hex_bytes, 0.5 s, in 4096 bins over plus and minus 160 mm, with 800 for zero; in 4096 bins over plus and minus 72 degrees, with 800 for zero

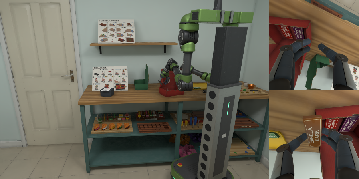R 536 545 1945, -13 93 35, -93 1 -37, 35, tips 0 -27 145, 12 26 146, -12 26 147. L 291 501 1821, -1 92 40, -94 13 -32, 20, tips 0 19 146, 12 -18 146, -12 -17 146. Base. Camera 1542, 0 30 95, 100 1 0

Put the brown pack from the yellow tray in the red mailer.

809AFE7FC7F26E87F6D71800800800800800800800800800800805801800800800D7E800800800800800800800800800800800800
